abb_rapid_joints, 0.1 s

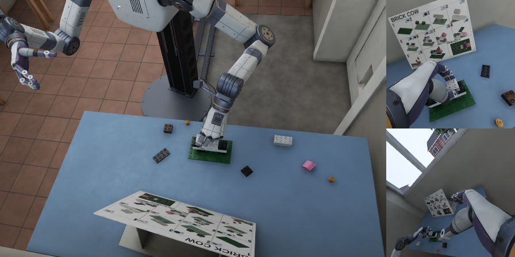R joints 36 18 -8 112 75 -72 60, 539 -48 341, -19 96 -19, 98 19 -3, 96, tips 15 -12 123, 21 106 124, 4 106 125, -13 107 122, -28 104 102. L joints -28 47 36 119 61 -60 25, 431 456 88, 20 -34 -92, -94 -33 -9, 26, tips 15 -27 124, 23 -68 125, 6 -68 125, -10 -42 56, -22 -42 51. Torso joints 614. Base. Camera 838 742 1002, -40 -31 -86, -48 87 -9
T_ROB_R: MoveAbsJ [35.9,17.7,-7.6,111.7,75.1,-71.9,59.7], vmax, fine, tool0;
T_ROB_R: g_MoveTo 96.0;
T_ROB_R: Set_thumb [14.9,-12.0,123.1];
T_ROB_R: Set_index [21.1,105.6,124.2];
T_ROB_R: Set_middle [3.9,106.3,125.3];
T_ROB_R: Set_ring [-12.6,106.7,121.6];
T_ROB_R: Set_little [-28.1,104.4,102.2];
T_ROB_L: MoveAbsJ [-28.1,47.2,36.2,118.6,61.5,-60.0,25.3], vmax, fine, tool0;
T_ROB_L: g_MoveTo 25.8;
T_ROB_L: Set_thumb [15.2,-26.8,124.1];
T_ROB_L: Set_index [23.5,-67.7,125.1];
T_ROB_L: Set_middle [5.9,-67.5,124.7];
T_ROB_L: Set_ring [-9.8,-42.3,56.1];
T_ROB_L: Set_little [-22.1,-42.0,51.1];
Set_torso [614.2];
Set_base [0.0,0.0,0.0];

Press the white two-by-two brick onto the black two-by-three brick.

T_ROB_L: MoveAbsJ [-28.1,47.0,35.9,118.3,61.3,-59.7,25.1], vmax, fine, tool0;
T_ROB_L: g_MoveTo 10.8;
T_ROB_L: Set_thumb [18.3,-54.3,114.0];
T_ROB_L: Set_index [21.7,-53.0,121.0];
T_ROB_L: Set_middle [6.0,-53.9,119.6];
T_ROB_L: Set_ring [-9.8,-42.4,55.8];
T_ROB_L: Set_little [-21.6,-41.3,50.7];
